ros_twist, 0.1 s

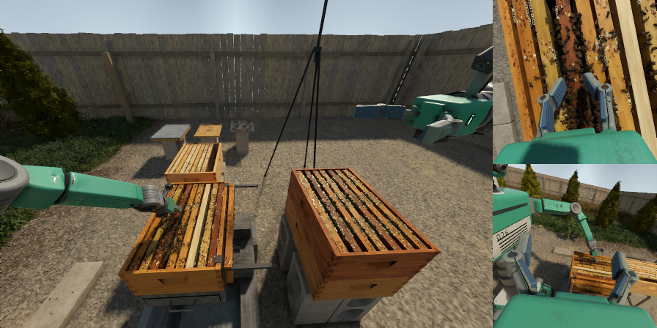R 393 -245 1185, -5 100 -7, 100 5 -4, 116. L 687 303 679, 52 -7 -85, -1 -100 8, 32. Base. Camera 133 -6 1268, 85 -4 -52, -5 -100 0

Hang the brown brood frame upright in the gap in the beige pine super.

right_twist: {linear: {x: 0.000, y: 0.000, z: 0.000}, angular: {x: 0.00, y: 0.00, z: 0.00}}
right_gripper: {position: 0.116}
left_twist: {linear: {x: -0.001, y: -0.005, z: 0.000}, angular: {x: 0.18, y: 0.01, z: 0.02}}
left_gripper: {position: 0.032}
cmd_vel: {linear: {x: 0.000, y: 0.000}, angular: {z: 0.00}}
